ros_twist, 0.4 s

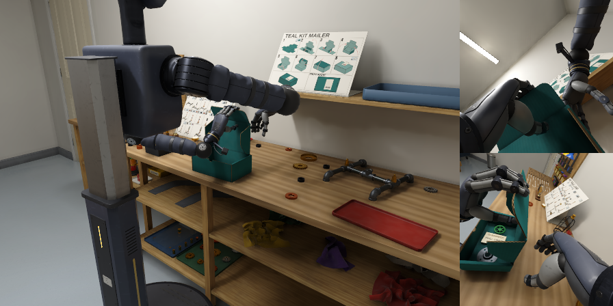R 603 -137 973, -21 9 -97, 40 92 0, 61, tips 15 9 125, 21 85 126, 4 85 125, -13 86 121, -27 88 109. L 545 -50 1037, 99 -12 5, 6 8 -100, 66, tips 15 -8 125, 20 -93 124, 4 -86 125, -13 -87 122, -28 -93 108. Base. Camera -676 -865 1381, 77 54 -33, 57 -82 -1

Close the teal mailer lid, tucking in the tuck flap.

right_twist: {linear: {x: -0.072, y: 0.049, z: 0.052}, angular: {x: 0.00, y: -0.02, z: 0.02}}
right_gripper: {position: 0.061}
right_thumb: {thumb_x: 0.000, thumb_y: 0.000, thumb_z: 0.000}
right_index: {index_x: 0.000, index_y: 0.000, index_z: 0.000}
right_middle: {middle_x: 0.000, middle_y: 0.000, middle_z: 0.000}
right_ring: {ring_x: 0.000, ring_y: 0.000, ring_z: 0.000}
right_little: {little_x: 0.000, little_y: 0.000, little_z: 0.000}
left_twist: {linear: {x: -0.085, y: 0.005, z: -0.095}, angular: {x: 0.02, y: 0.16, z: 0.01}}
left_gripper: {position: 0.059}
left_thumb: {thumb_x: 0.000, thumb_y: 0.000, thumb_z: 0.000}
left_index: {index_x: 0.001, index_y: 0.014, index_z: -0.001}
left_middle: {middle_x: 0.000, middle_y: 0.000, middle_z: 0.000}
left_ring: {ring_x: 0.000, ring_y: 0.002, ring_z: 0.000}
left_little: {little_x: 0.001, little_y: 0.005, little_z: 0.001}
cmd_vel: {linear: {x: 0.000, y: 0.000}, angular: {z: 0.000}}
